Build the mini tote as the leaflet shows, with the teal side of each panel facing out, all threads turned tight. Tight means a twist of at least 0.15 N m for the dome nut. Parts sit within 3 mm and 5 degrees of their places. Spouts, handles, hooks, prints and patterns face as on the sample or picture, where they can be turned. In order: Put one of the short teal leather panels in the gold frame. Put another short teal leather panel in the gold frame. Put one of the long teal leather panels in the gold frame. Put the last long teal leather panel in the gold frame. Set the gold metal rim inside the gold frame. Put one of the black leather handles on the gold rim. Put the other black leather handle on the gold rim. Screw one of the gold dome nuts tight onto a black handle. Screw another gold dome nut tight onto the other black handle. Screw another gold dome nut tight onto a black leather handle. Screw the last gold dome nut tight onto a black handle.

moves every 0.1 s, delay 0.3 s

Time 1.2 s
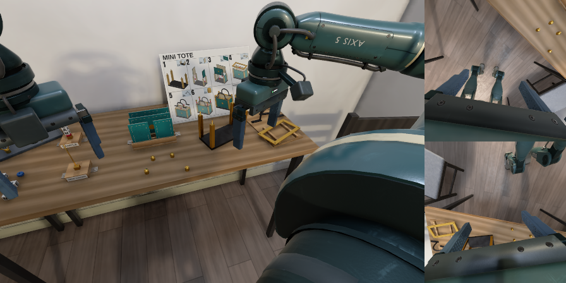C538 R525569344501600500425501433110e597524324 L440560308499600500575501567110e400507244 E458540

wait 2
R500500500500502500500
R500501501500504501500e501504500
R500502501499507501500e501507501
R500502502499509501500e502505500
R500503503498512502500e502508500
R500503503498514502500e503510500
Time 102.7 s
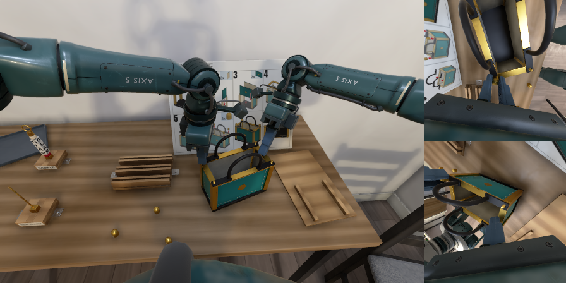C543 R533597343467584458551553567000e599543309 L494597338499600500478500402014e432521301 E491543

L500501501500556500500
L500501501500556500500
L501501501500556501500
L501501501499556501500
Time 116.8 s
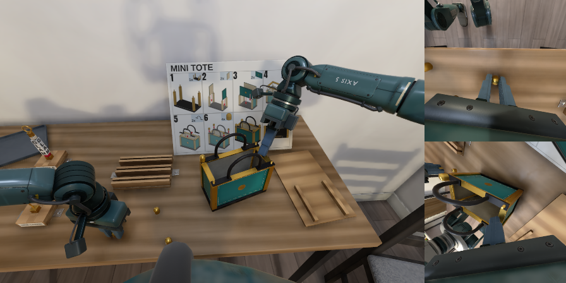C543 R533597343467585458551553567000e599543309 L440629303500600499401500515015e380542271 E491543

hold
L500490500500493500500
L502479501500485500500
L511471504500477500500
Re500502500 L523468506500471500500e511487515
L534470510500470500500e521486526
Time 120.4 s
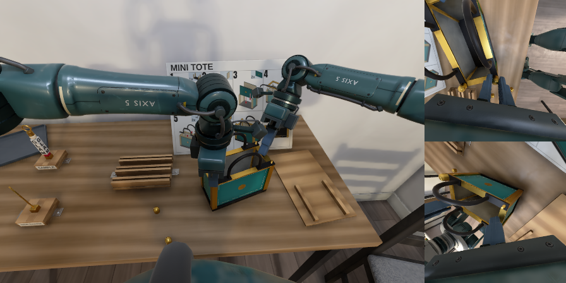C543 R533597343467585458551553567000e599543309 L502596321499600500490500401015e430529302 E491543

L500502501500556500500
L500502500500556500500
L500502500500556500500
L500502501500557500500
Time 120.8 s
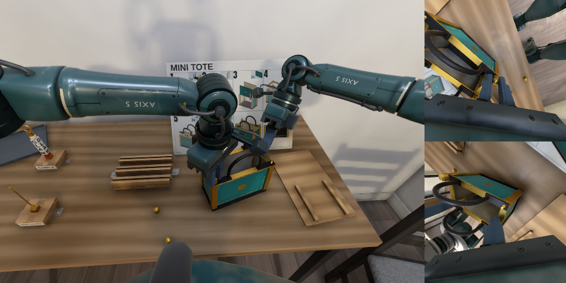C543 R533597343467585458551553567000e599543309 L502596321499600500432499426015e430530302 E491543

L500502501500557500500
L500502501500556500500
L500502501500556500500
L500502501500557500500
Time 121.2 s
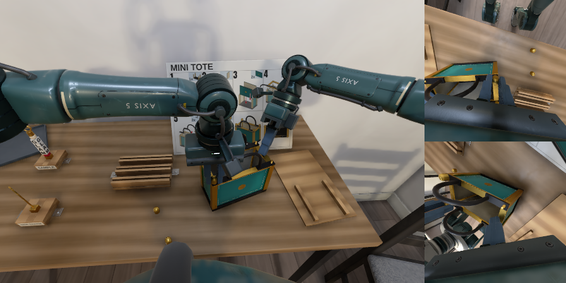C543 R533597343467585458551553567000e599543309 L502596321499600500400499500015e429532302 E491543

L500502501500556500500
L500502501500556500500
L500501501500556500500
L500502501500557500500
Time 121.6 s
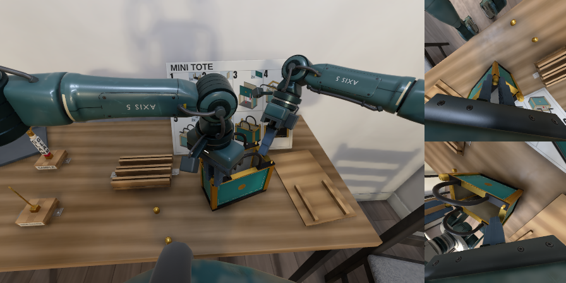C543 R533597343467585458551553567000e599543309 L502596321499600500433499574015e429533302 E491543

L500502501500556500500
L499502501500556500500
L499501501500555500500
L500501501500555501500
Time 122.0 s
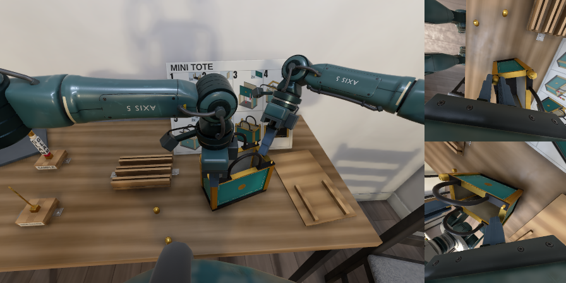C543 R533597343467585458551553567000e599543309 L502596321499600500510500600015e429534302 E491543

L500501501500555500500
L500501501500556500500
L500501501500556500500
L500501501500555500500
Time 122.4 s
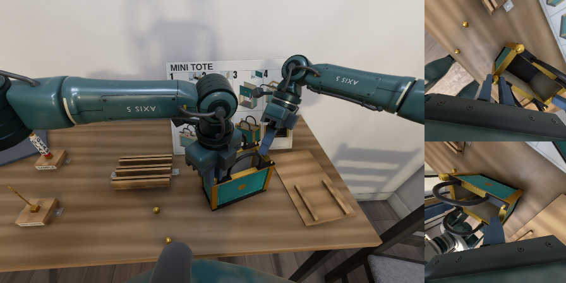C543 R533597343467585458551553567000e599543309 L502596321499600500580501560015e429535302 E491543

L500501501500555501500
L500501501500555501500
L500501501500556500500
L500501501500556500500
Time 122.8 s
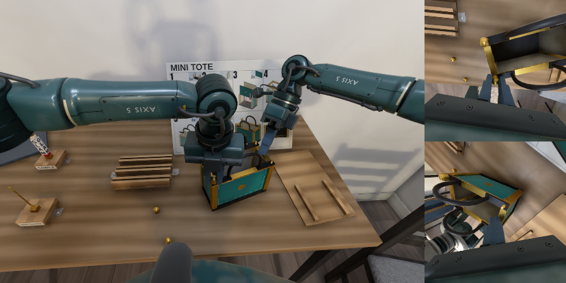C543 R533597343467585458551553567000e599543309 L502596321499600500598501482015e429535302 E491543

L500501501500552501500
L500501501500532500500
L500501501500512500500
hold
